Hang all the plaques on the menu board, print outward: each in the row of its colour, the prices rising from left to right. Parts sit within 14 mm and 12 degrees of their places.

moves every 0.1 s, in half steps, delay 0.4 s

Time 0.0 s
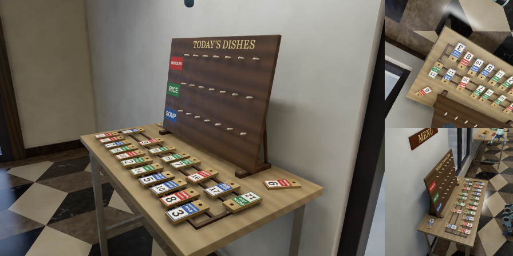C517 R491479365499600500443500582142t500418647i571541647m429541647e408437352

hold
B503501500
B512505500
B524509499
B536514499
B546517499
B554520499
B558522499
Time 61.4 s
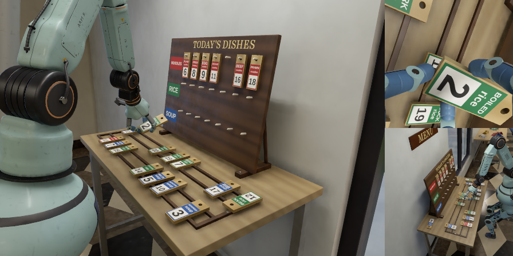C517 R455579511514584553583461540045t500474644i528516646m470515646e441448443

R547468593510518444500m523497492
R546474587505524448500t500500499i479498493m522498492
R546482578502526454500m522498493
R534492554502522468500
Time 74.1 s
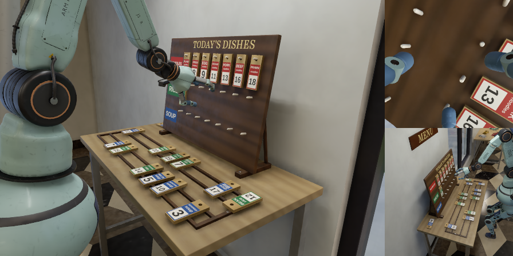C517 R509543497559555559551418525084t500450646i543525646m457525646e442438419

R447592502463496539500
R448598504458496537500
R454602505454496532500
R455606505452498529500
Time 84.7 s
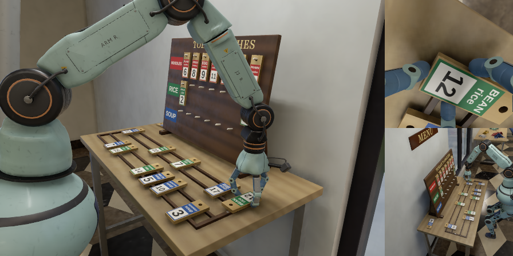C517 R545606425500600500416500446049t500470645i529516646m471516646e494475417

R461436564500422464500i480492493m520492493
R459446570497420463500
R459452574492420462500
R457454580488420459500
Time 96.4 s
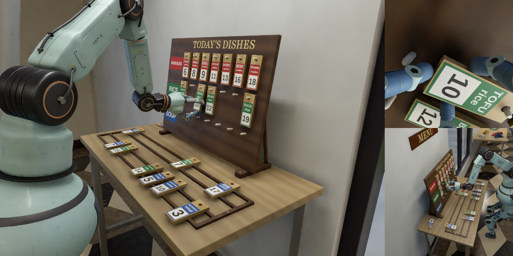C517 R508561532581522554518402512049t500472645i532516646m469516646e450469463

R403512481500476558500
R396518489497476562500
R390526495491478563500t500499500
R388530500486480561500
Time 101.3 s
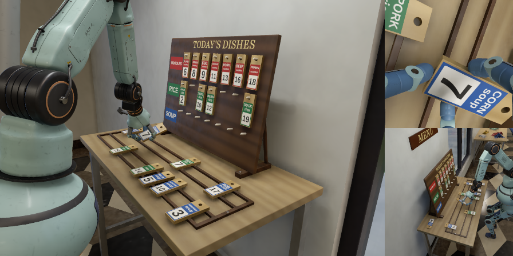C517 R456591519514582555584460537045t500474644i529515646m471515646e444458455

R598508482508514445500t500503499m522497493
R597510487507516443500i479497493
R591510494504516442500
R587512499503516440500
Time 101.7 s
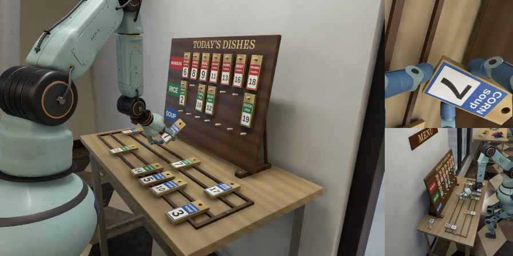C517 R479590513544564563568431523045t500473645i529515646m471515646e451464458

R565512505503512453500t500502499
R536510509504508471500i478498493m522497493
R515506508502504486500
hold
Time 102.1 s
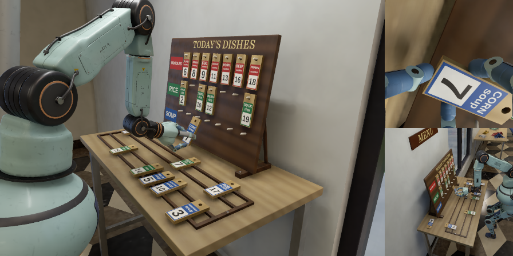C517 R501591510573537558535408514046t500474645i529515646m471516646e458479466

Rt500501500
hold
R501502502m523498493
R507502505501500497500m523498492
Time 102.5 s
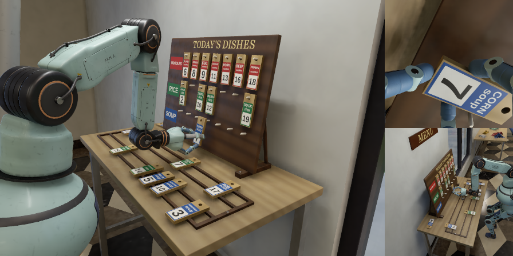C517 R508592511581522554518402512046t500473644i529516646m471516646e462492472

R514504511
R521504514
R524504517
R521504516
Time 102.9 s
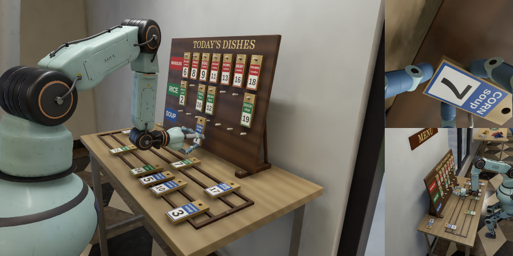C517 R509592512581521555518402512046t500473645i529516646m471516646e461492472

R518502513
R511502508
hold
hold
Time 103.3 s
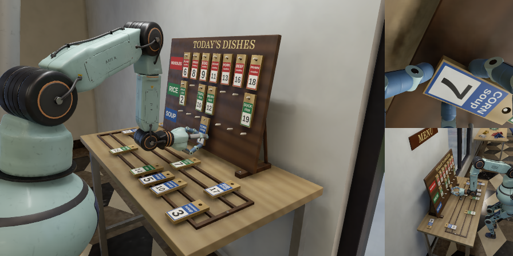C517 R513593515581520555517402511046t500473645i529516646m471516646e463494472

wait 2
Ri483495494m517495494
R499500498t500501500i493499498m507499498
R496500497t500499500i501501500m499501500
R493498495t500497500i502502500m498502500
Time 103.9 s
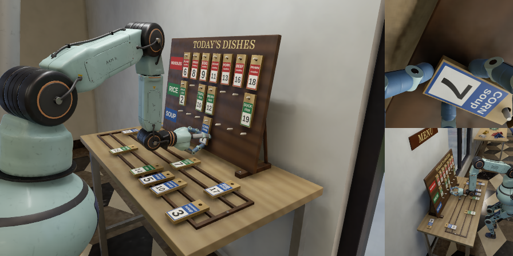C517 R515594516581520555517402512046t500473645i529516646m471516646e464495471

R482496487501500502500t500495500i504503500m496503500
R467494479499498507500t500482501i513509500m487509500
R445490476498494528500t500481501i514510500m486509500
R429486480496488549500t500484501i510507500m491506500
R419486485496486558500m497502500
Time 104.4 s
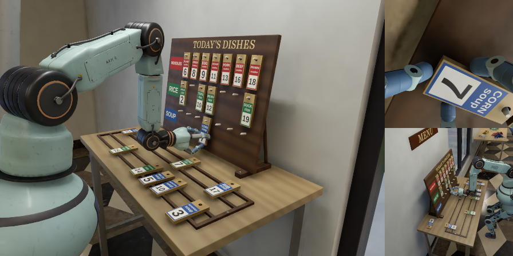C517 R514594515581520555517402512049t500472645i531516646m469517646e464495471

R411488489495488561500
R404488497492488560500
R400490501489488559500
R399492504486488556500
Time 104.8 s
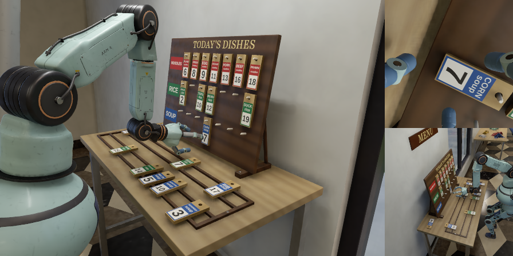C517 R503592511573536558535407514082t500453646i543525646m457525646e460483468

R401492507481488552500
R395494510475488548500
R394496513471486541500
R394498515466486535500t500499500
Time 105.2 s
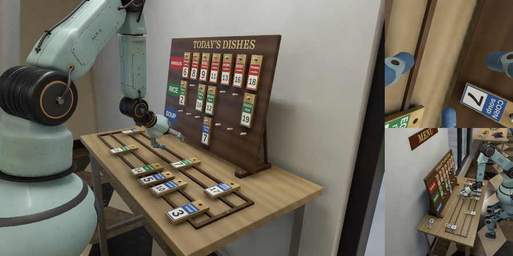C517 R479590510542568560572435524084t500451646i544525646m457525646e453464457

R393500518463486530500
R397504518462484522500
R400508519459484512500
R403518522458486501500
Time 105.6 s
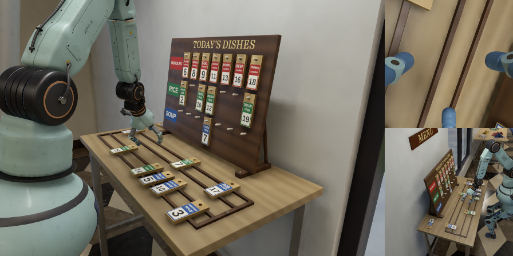C517 R456590511512587548586466539084t500451646i544525646m457525646e446455450

R411528518458488497500
R439528513466492495500
R471524508479496495500
R490516503
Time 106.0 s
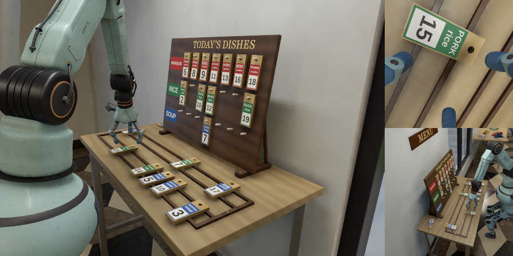C517 R435591514497598521583491554085t500450646i544525646m457525646e438456454

hold
R500500500500500500500
hold
R500500500
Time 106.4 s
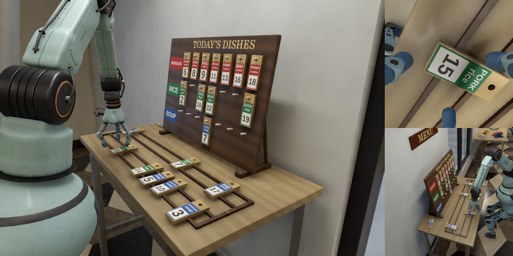C517 R423597516500600500580500560085t500450646i544525646m457525646e429464465

R500502500t500505500i495497500m504498500
R500518500t500512500i489494500m511494500
R500534500t500512500
R498538501t500512500i490494500m510494500
R500532500499500503500t500511500i490494500m510494500
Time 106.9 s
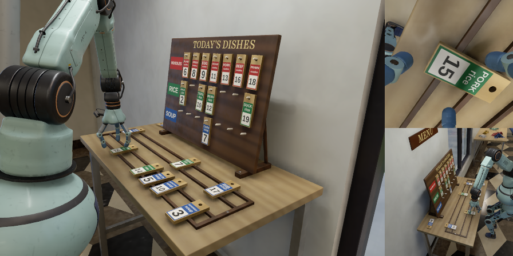C517 R423597516501600500580500560085t500450646i544525646m457525646e429465466

R500522500t500503500i496497500m504497500
R500512500500500500500t500507498i490494497m511494497
R500506500t500511496i483491494m518491494
Rt500513495i481490493m519490492
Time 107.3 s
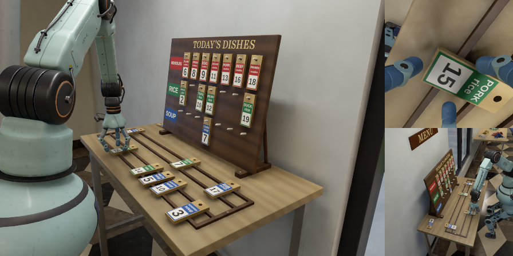C517 R423603516501600499580500560061t500462646i534520646m467519646e429468469

Rt500512496m518491493
hold
Ri482492494
hold
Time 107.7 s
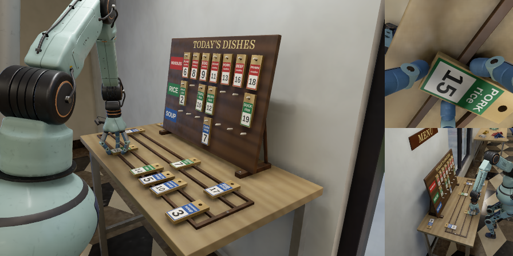C517 R423606516500600499580501560050t500468646i530516646m471516646e429470470

R500500500
R500488500
R504472498503500501500
R523450488515500504500
R549434478527500504500
R570434469533502504500
R581442466534504501500t500510497i481493494m518493494
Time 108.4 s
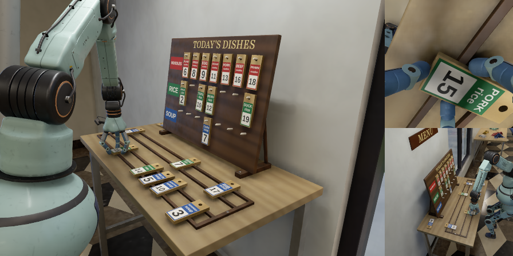C517 R423605516500600499580501560048t500470645i530515646m471515646e429470470

R588450465531506495500
R591452463531508491500
R599454461533510486500
R609454459535510480500
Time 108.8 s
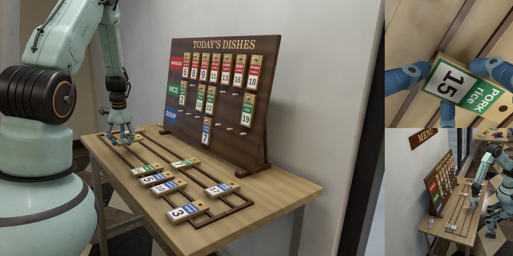C517 R432593513497599516581492559048t500470645i530515646m471515646e435457457

R619454456533512472500
R617458457530514467500i481492493m519493493
R617460457526514462500
R614462460522514460500
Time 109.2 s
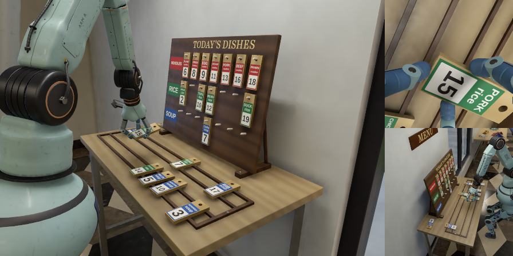C517 R452583505505591540583474550048t500470645i529516646m471515646e442448442

R620464462518516455500
R618468463514516453500
R617472466511516450500
R619472469508516449500
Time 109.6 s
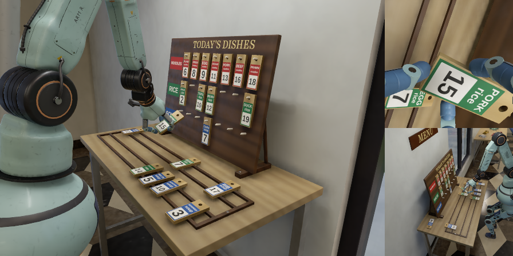C517 R477573496527576558577446534048t500470645i529516646m471515646e447444431

R620476476504516446500
R618480481502516445500
R595488493500514455500
R562496503500508469500i480493493m520494493
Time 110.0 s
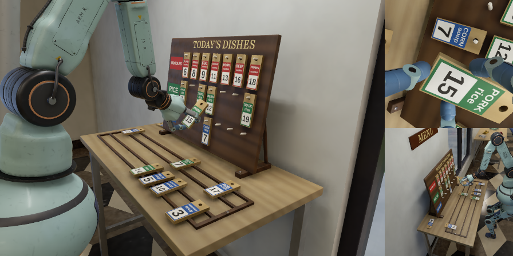C517 R503565488556555562557420519048t500470645i529516646m471515646e454447431

R531502504501504484500
R511502504
hold
hold
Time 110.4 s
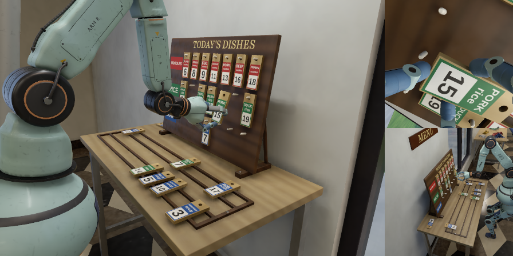C517 R525560484576532557529405514048t500470645i529516646m471515646e466456436

R508504507501502497500
R517504512
R521504516
R521504516
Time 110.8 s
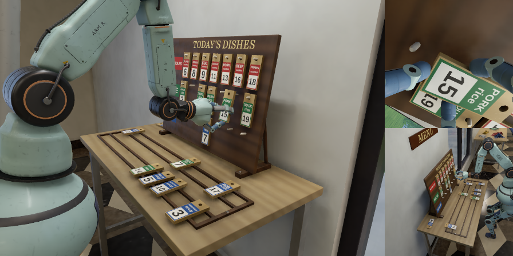C517 R531559484580524555520403513048t500470645i529516646m471516646e469459438

R521504514
R520504512
R511502508t500509497i479494493
R504500503
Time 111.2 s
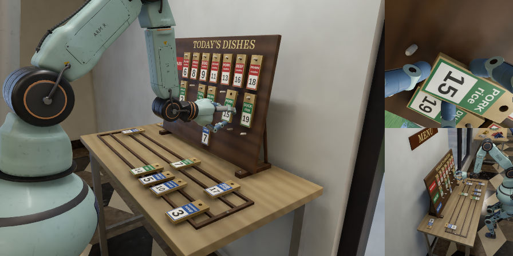C517 R535560487581522554519403512048t500470645i529516646m471516646e470461439

hold
hold
hold
Rt500506498i484495495m515495495
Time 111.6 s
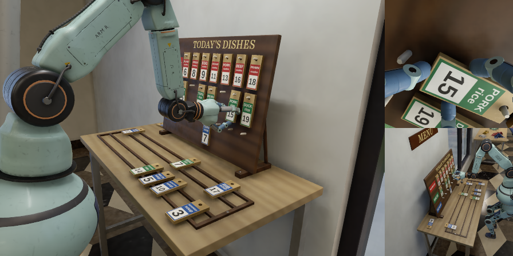C517 R538560489581522554519403512048t500470645i529516646m471516646e471463440

R497500499t500502500i494498499m505498499
R496500497t500499500i501501500m499500500
R493498495t500497500i503502500m498502500
R483496488t500495500i504502500m496503500
R470496477497498504500t500481501i514509500m486509500
R458500456484498517500t500483501i512508500m487508500
R452508437471500530500i509506500m491506500
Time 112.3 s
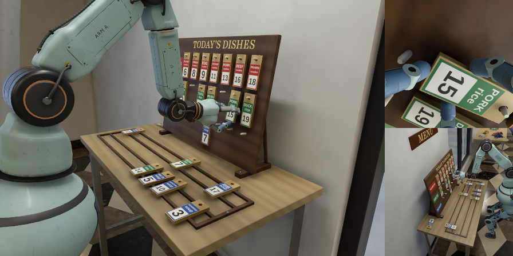C517 R538560489581522554519403512050t500470645i530516646m470516646e471462440

R455520424464502536500i503502500
R466530419463502539500
R477540418464504540500
R484544419465506542500
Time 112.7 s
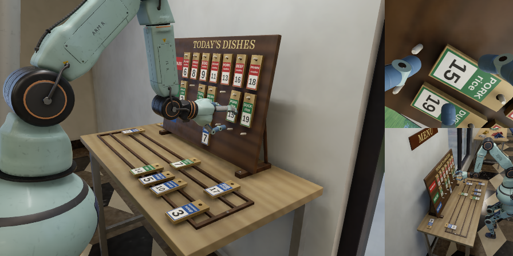C517 R532560484579530553524404517076t500454646i540523646m460522646e467457436

R489548420466506544500
R493550423468506543500
R496554426469506545500
R499560427471506548500
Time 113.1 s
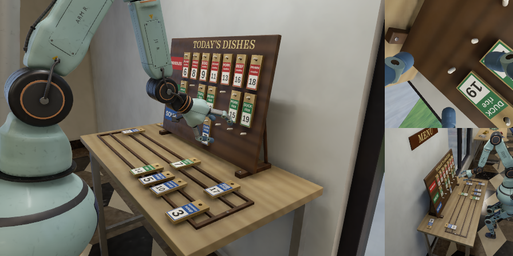C517 R523567466567562541548422539084t500450646i543525646m457525646e458446424

R502570428471504555500
R505578430473504558500
R505568448480502548500
R504552471484500535500
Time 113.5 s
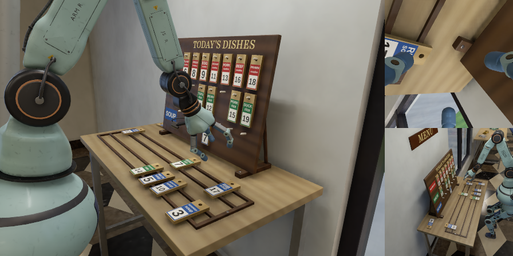C517 R520579449544587521571452552084t500450646i543525646m457525646e460445420

R499528489491498518500
R499510498498500505500
hold
R500500500500500500500
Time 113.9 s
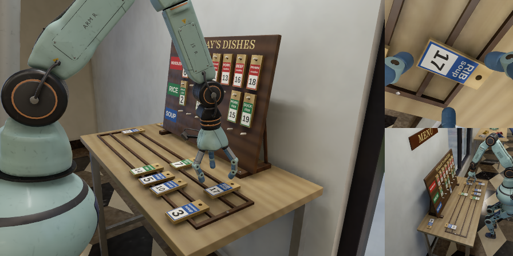C517 R520594435507600503583492555084t500450646i543525646m457525646e475455421

hold
R500502500t500506500i495497500m505497500
R500518500t500512500i490494500m511494500
R500536500t500512500i490494500
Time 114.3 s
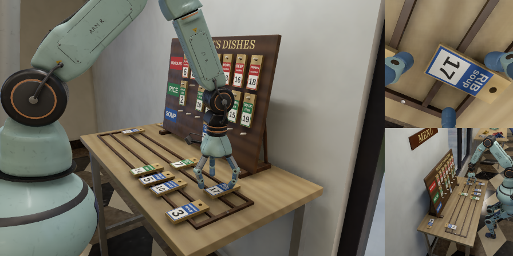C517 R520597434499600500583501555084t500450646i543525646m457525646e479459421

R500538500t500512500i490494500m510494500
R500530500t500510500i490494500m509495500
R500520500t500504499i495497499m505497499
R500512500t500503500i499500500m500501500
Rt500504499i493497498m507497498
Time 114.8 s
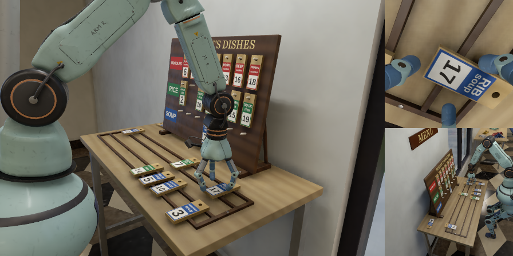C517 R520601434499600500583501556066t500460646i536521646m465520646e481462422

Rt500511497i486493496m514493496
Rt500515495i479489492m521488492
hold
Rt500512496m520490493
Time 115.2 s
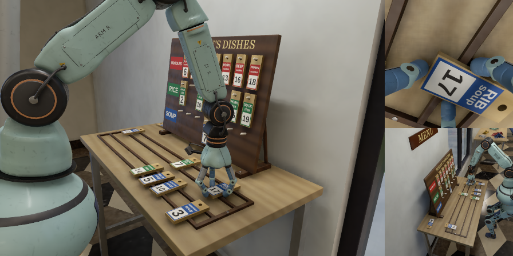C517 R520606434499600500583501556053t500467646i531517646m469517646e484465423

Ri480492493m520493493
R500498500t500505498i482495494m519495494
R498484501501500493500t500504499i483496495m518496495
R498466505504498485500t500503499m517497495
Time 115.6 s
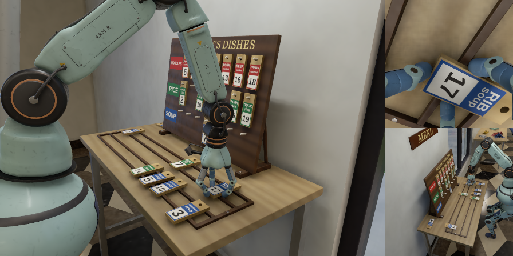C517 R520606434499600500583501556045t500473645i529514646m471514646e484465423

R500456518511496468500i484497495
R502458530515496454500t500503499i484498496m517498495
R503466537518496451500t500502499m516498495
R505476542520494456500
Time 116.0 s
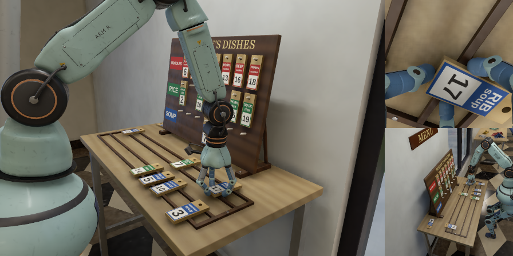C517 R520605434501600500583499556044t500475644i529514646m471514646e483464423

R510484546522494460500t500501500i484499496m515498496
R513488547523494461500
R514490546524496463500i483498495m517498495
R516492546527496464500i484498495m516498495
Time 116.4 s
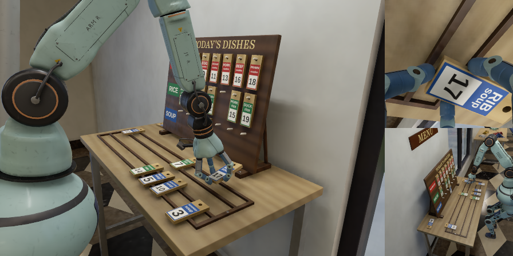C517 R521597440530595510577470557044t500475645i530514646m471515646e474456423

R520496544529496465500t500500499i485499496m515499496
R523498542530496467500t500499500
R527500540533498468500t500498500i486500496m514500496
R530504541535498467500t500503499i487494496m513494496
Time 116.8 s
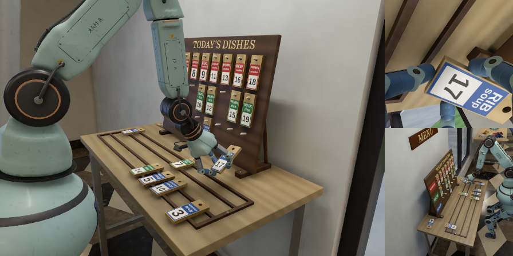C517 R524593450555579526562441552045t500475645i529515646m471515646e475458427

R532506538534498465500t500505498i485493495m515493495
R532508533534498465500t500507498i483492494m517492494
R524506521527498473500t500506498i483494494m517494494
R515504512518500482500t500505498i484496495m516495495
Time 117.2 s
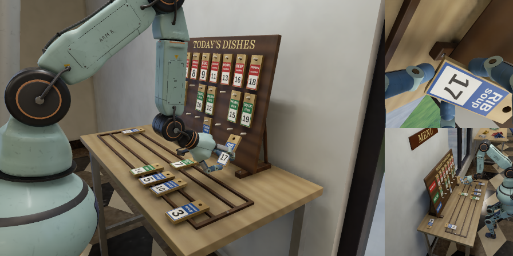C517 R530592460571556543543418537045t500474645i530515646m471515646e483470434

R507502505509500491500i485496495m515496495
Rt500504499i486497496m514497496
R502500499502500499500t500503499
hold
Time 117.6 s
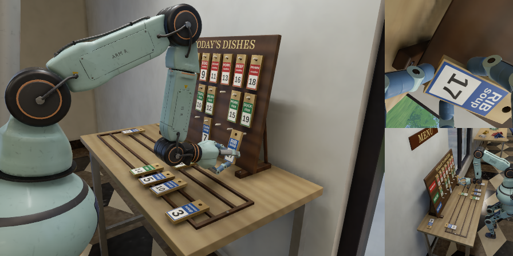C517 R536592467580528553522404517044t500475644i530513646m471513646e493489439

R500500500m513497496
Ri486498496
R507500505502500499500
R516502510
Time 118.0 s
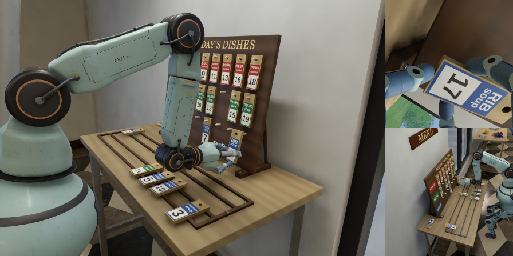C517 R537593468581522554518403513044t500474645i530513646m471513646e494492440

R522504513m514497496
R523504515i486497496
R521504514
R517504512
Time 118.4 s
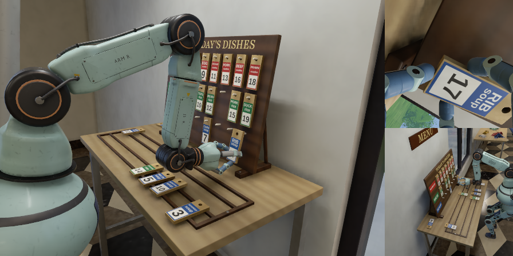C517 R538593469581521554518402512044t500474645i529514646m471514646e494493440

R511502508
Rm515498496
hold
hold
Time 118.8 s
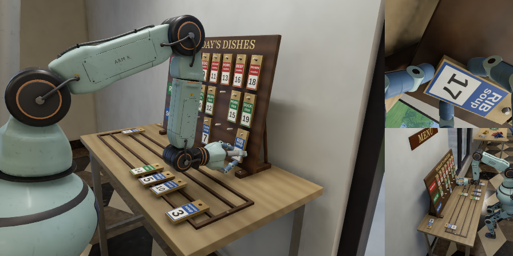C517 R543593471581521554518402512044t500474645i529514646m471514646e494493440

hold
R499500498t500503499i489498497m511498497
Rt500501500i496499499m504499499
R496500497t500499500i501500500m499501500
R494498496t500497500i503501500m497502500
R480496488t500495500i504503500m496503500
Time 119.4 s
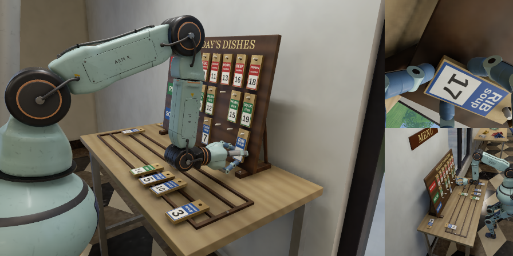C517 R544594472581521554518402512044t500474644i529514646m471514646e494494440

R468494476496500504500t500480501i514511500m486510500
R461490454476502514500t500480501i512510500
R464482437459504525500t500483501i509508500m491507500
R471478420454506528500t500492501i503503500
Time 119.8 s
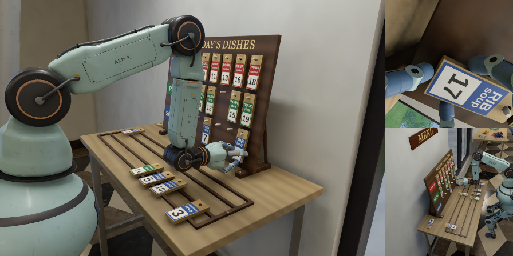C517 R543593471581521554518402512049t500473645i532514646m468515646e494493440

R479478410452508529500
R488482405454508530500
R494482403459508530500
R499480400462508530500m500501500
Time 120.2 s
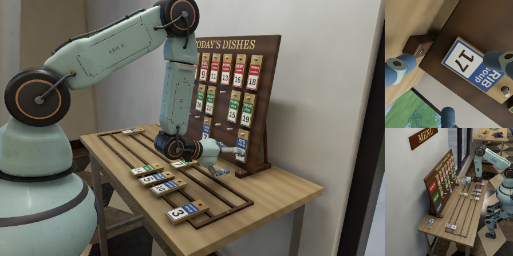C517 R535591460578542546530410530082t500452646i543524646m457524646e490482436

R502482398464510531500
R505484399470510533500
R509484397471510537500
R511484398477510539500
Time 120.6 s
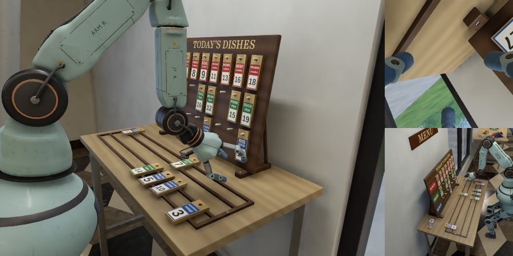C517 R532588439568569525549431554084t500450647i544524646m457524646e479461424

R512486395482510540500
R511490398488510542500
R513492397494510541500
R512496395501508542500
